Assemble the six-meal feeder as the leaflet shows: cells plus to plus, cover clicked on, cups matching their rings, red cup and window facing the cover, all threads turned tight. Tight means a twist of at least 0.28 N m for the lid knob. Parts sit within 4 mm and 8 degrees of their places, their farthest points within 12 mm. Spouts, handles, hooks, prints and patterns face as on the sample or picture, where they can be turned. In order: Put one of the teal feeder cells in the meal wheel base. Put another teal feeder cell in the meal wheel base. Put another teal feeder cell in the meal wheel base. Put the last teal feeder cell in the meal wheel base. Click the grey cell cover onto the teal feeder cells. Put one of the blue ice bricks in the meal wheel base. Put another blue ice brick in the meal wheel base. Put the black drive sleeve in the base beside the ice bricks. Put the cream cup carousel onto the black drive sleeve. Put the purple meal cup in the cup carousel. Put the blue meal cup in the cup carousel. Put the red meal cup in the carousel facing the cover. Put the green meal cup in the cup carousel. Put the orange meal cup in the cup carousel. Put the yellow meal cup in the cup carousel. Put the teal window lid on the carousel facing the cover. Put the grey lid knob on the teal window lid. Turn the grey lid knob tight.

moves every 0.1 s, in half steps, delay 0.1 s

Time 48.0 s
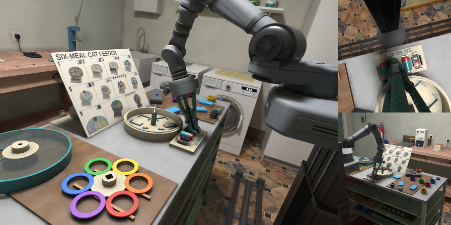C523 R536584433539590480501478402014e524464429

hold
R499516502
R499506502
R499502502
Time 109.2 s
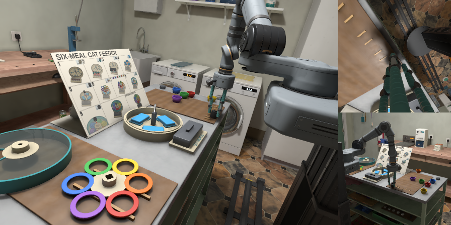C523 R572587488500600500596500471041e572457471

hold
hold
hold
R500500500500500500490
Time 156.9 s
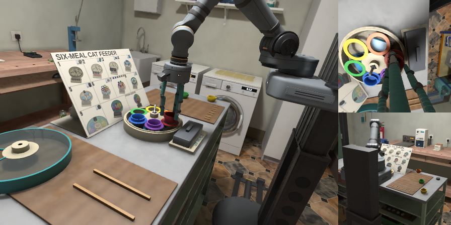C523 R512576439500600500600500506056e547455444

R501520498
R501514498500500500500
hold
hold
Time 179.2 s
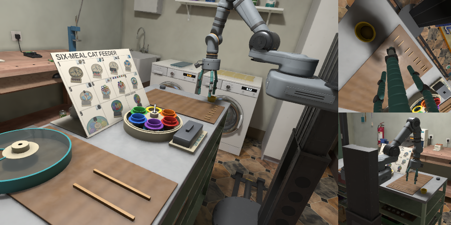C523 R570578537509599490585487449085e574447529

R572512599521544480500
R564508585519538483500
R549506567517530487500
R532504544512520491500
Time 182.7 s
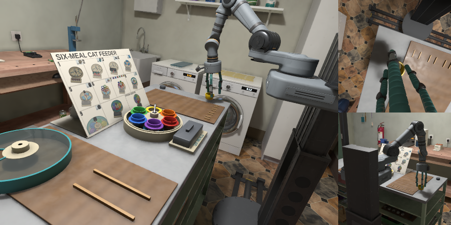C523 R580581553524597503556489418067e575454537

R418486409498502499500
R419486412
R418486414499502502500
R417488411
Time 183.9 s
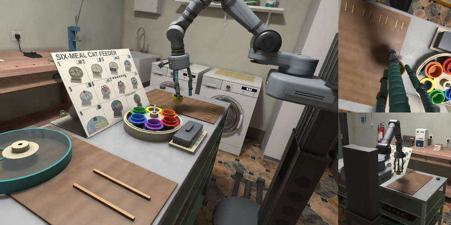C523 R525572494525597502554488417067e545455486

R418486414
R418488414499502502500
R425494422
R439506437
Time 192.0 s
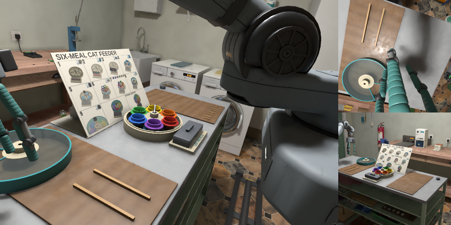C523 R433560329524597502553488416074e470467329

R474512545501504510500
R459518571501508514500
R448522583501510519500
R443524592500512521500
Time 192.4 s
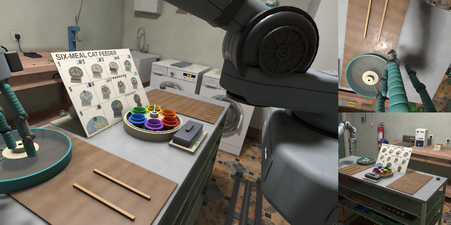C523 R428562338518598502551492414064e470468334

R441524591500510523500
R443524592500510523500
R446522586499510522500
R455518574499508518500
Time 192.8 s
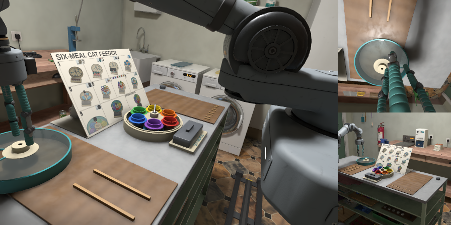C523 R416568357503600501545500411057e469474346

R466512554499506513500
R477508533501504510500
R487504523501502505500
R492502509
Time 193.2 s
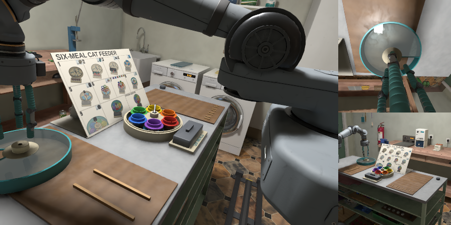C523 R408571370493600500540503408057e468480355

hold
hold
hold
hold
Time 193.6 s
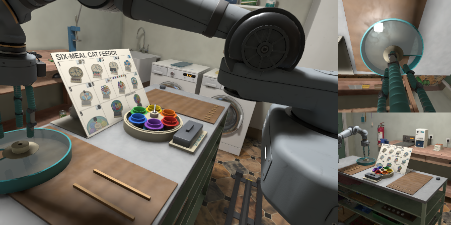C523 R407571371492600501540504408057e468481356

hold
R503516499499502502500
R505532499501502503500
R504540500
R500536500
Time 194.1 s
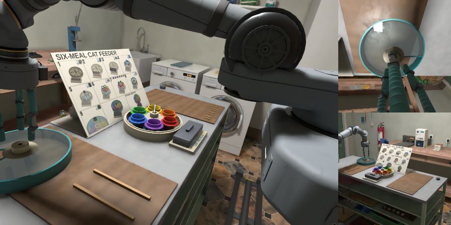C523 R408575371491600501539504408057e468481355

R499530502
R500522500
R500512500
hold
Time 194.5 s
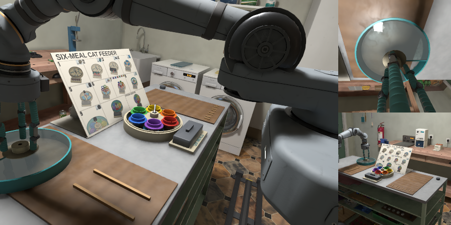C523 R408581371491600501539505408057e467485355

hold
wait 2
R500500500500500500473
hold
hold
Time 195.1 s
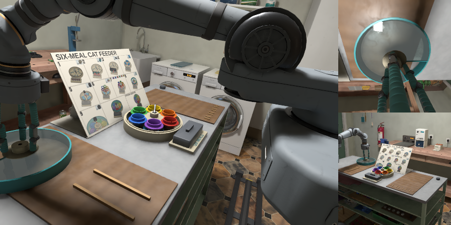C523 R408582371491600501539505408053e467485355

hold
hold
hold
hold
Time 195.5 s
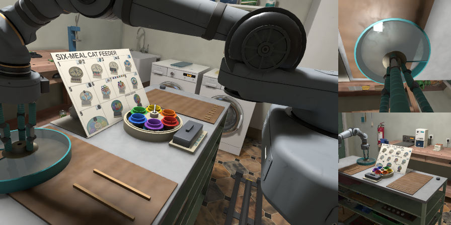C523 R408582371491600501539505408038e467485355

hold
hold
R500500500500500500490
R500486500
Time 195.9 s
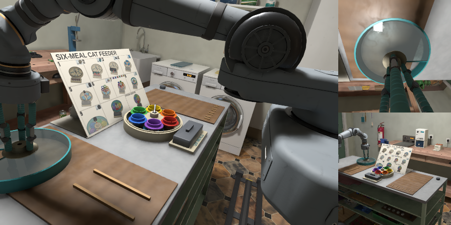C523 R408582371490600501539505408037e467485355

R500466500
R500436500
R503408499
R518396501501496498500
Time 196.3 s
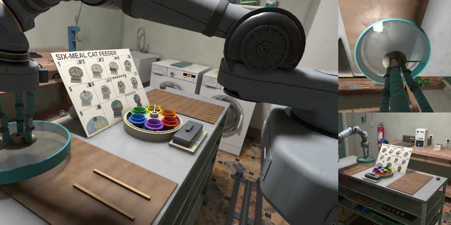C523 R408572371490600501539505408037e468480355

R543402506501488498500
R571428513501478498500
R599464516500470496500
R615488518500466496500
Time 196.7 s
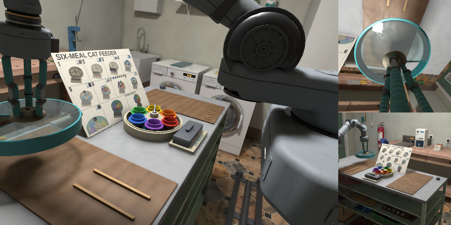C523 R419554373490600501550506414037e477461355

R616496519500466496500
R616498523500464496500
R615498529501460494500
R605498547501454494500
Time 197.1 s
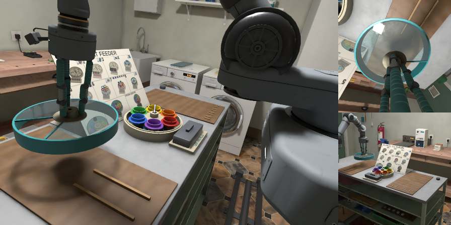C523 R444554378492600499572506431037e491445358

R590498568500446496500
R575498587499442495500
R566496598499440495500
R559496601499438497500
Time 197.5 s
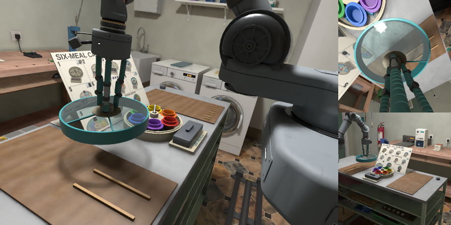C523 R463553393496600497594503466037e502440368

R557496602500438500500
R558494600500440500500
R559496601500440500500
R558496603500438500500
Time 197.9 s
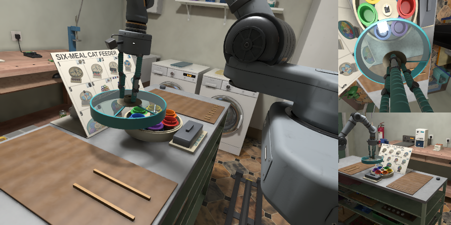C523 R476552415498600494599502513037e510442384

R558496600498438499500
R558498600497438501500
R556504599499438502500
R547518583499450502500
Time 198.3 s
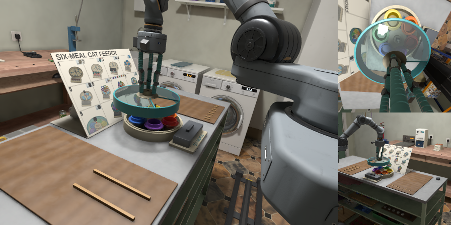C523 R489552438502600491582503557037e517448400

R530538552500468500500
R513542526502482501500
R502532508
R500516500
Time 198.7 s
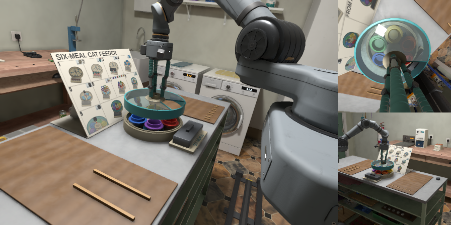C523 R495560448503600491567504574037e520456411

R501504498500500500500
hold
hold
hold
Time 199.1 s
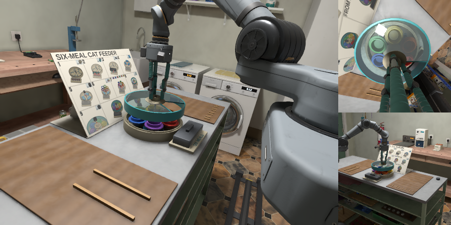C523 R495561448503600491567504574037e520457412

hold
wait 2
R502510497500498500500
R504520493500496500500
R503520495
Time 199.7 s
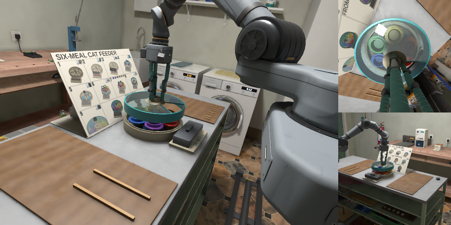C523 R495563448503600491567504574037e520457412

R502514497
R501508498
hold
hold
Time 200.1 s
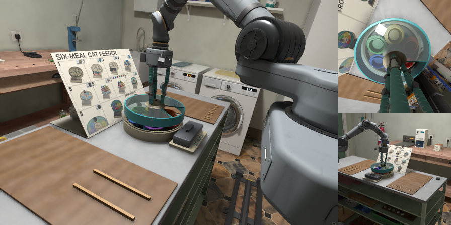C523 R496566447503600492566504575037e519458412

hold
R500518500
R500536500
R500534500
R501522498
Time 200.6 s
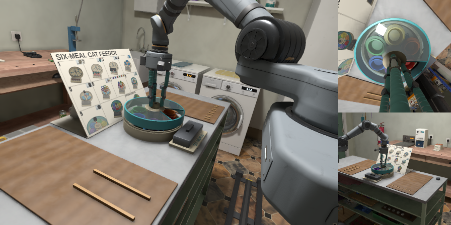C523 R495570447503600492566504575037e518460414

R501508498
R501502498
hold
hold
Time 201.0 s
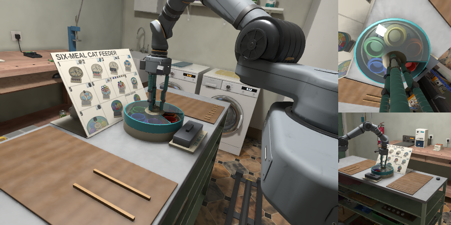C523 R496573447503600491566505575037e518462415

R500502500502500501512
hold
hold
R500500500
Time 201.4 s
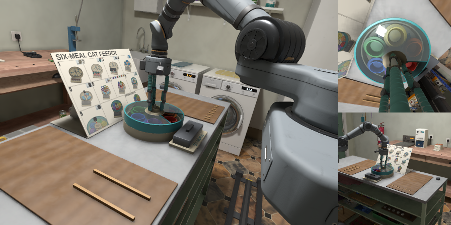C523 R496573447503600491566504575046e518463415

hold
hold
hold
hold
R500478500500500500518
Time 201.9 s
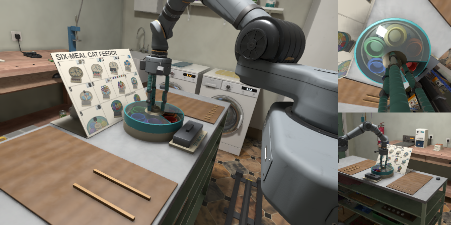C523 R495573447503600492566504575049e518462414

R500454500
R501442498
R501442498
R500456500
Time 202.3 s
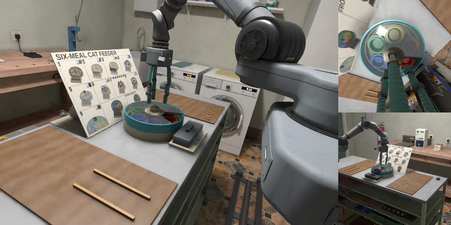C523 R496563447503600492566504575066e519457412

R499474502
R499490502
R500498500
hold
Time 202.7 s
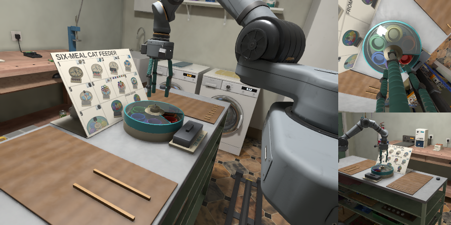C523 R496558447503600492566504575067e521454410

hold
B500498500
B500493500
B500486500
B499479500
B499471500
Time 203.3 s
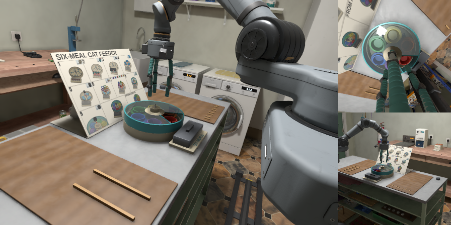C523 R497558449503600492566504575067e522455413

B500464500
B499459500
B499453500
B499447501
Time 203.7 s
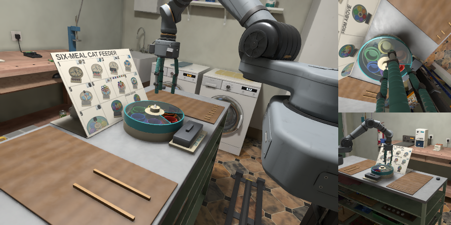C523 R503558463503600492566504575067e529454426

B499443501
B499439500
B499436500
B499433500
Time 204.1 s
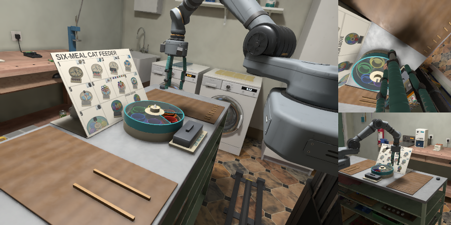C523 R514558486503600492566504575067e539455449

B498431500
B498429500
B499429500
B499429501
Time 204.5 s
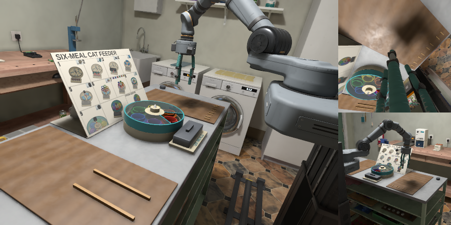C523 R527558513503600492566504575067e552455476

B499430501
B499433500
B498436500
B498439500
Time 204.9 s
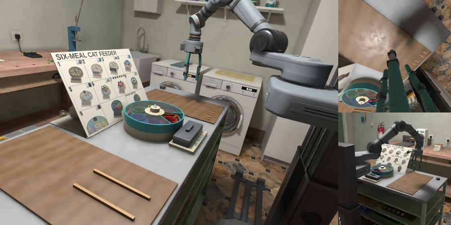C523 R540558541503600492566504575067e565455504

B499443500
B499448500
B499453500
B500458500
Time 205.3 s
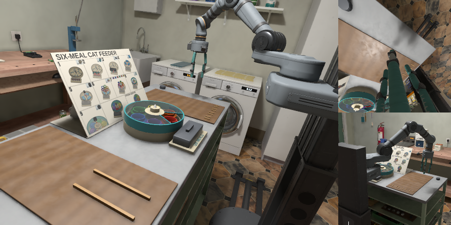C523 R551559564503600491566505575067e577455527

B499465501
B499472501
B500479500
B500485500
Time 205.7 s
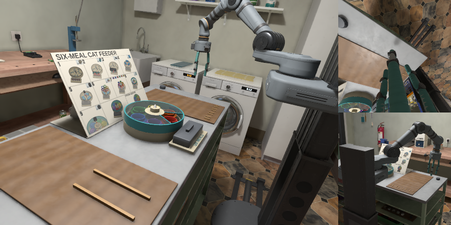C523 R558559579503600491566505575067e583455541

B500493500
hold
hold
hold
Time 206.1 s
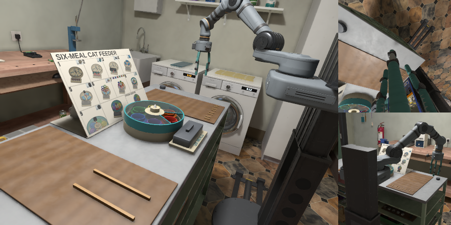C523 R560559582503600491566505575067e585455545

hold
hold
hold
hold
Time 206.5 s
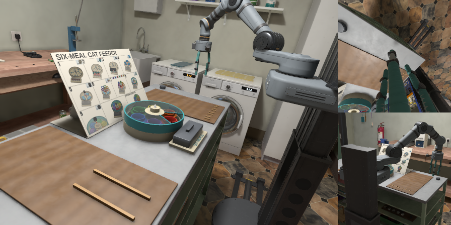C523 R559558582503600492566504575067e585455545

R497502501
R477508507505496503500
R453516517512494507500
R428526525516490512500
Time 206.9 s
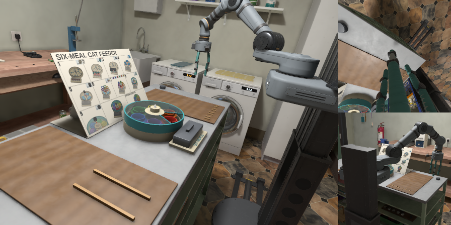C523 R558559583502600493565504576067e584455545

R410532531520486514500
R400536532524486514500
R399536534526486515500
R398534533526486515500
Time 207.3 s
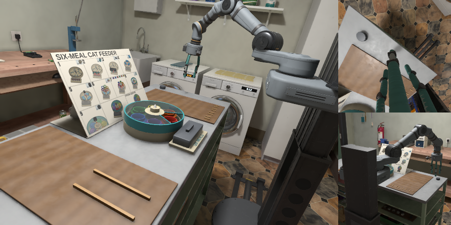C523 R540566589493600507558498582067e575461544

R398534536527486513500
R398534536527486513500
R402532533527488513500
R421526528523490511500
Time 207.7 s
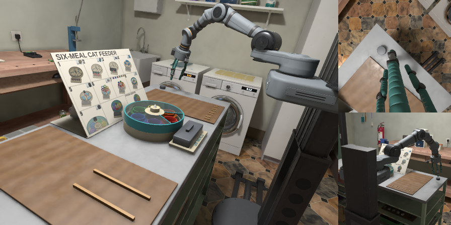C523 R518574596483596524550488586067e565472542

R441518521518492508500
R463510516511496504500
R480506511507498504500
R492504507
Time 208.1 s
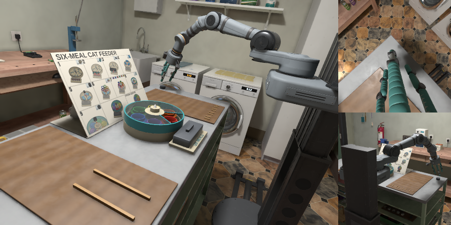C523 R504578601476591535546479587067e559482539

hold
hold
hold
hold
R494516503501500498500
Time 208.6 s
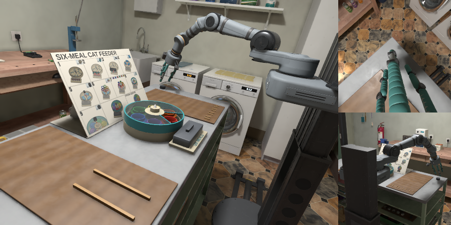C523 R503579601475590536545478586067e558483540

R489534507
R490542506
R496540502500498500500
R500532500
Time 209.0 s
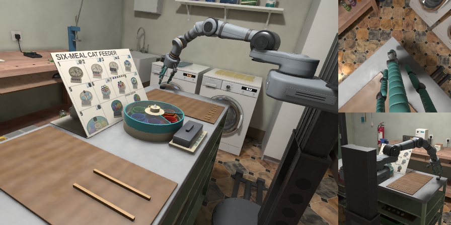C523 R501585602476590536545478586067e557490540

R500522500
R498512499
hold
R500500500
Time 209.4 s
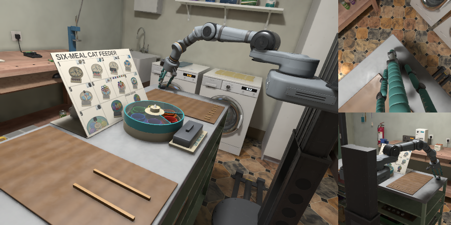C523 R501590602475590536544478587067e557495540

hold
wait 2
R500500500500500500475
hold
hold
